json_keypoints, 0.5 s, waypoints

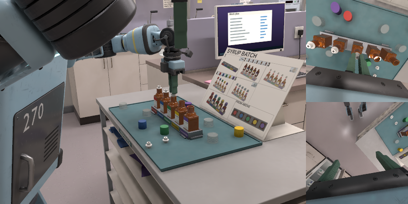R 426 -75 400, 0 0 -100, 0 100 0, 110. L 394 471 144, 0 0 -100, 46 -89 0, 11. Base. Camera 425 -631 457, -10 95 -31, 100 9 -5
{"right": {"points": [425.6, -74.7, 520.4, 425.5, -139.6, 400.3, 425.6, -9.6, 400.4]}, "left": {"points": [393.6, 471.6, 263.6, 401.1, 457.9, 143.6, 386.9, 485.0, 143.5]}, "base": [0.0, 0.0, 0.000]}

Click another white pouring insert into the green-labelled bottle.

{"right": {"points": [425.5, -74.8, 520.5, 425.4, -139.8, 400.5, 425.5, -9.8, 400.5]}, "left": {"points": [393.3, 471.6, 245.0, 398.9, 462.4, 125.1, 389.4, 480.6, 125.0]}}
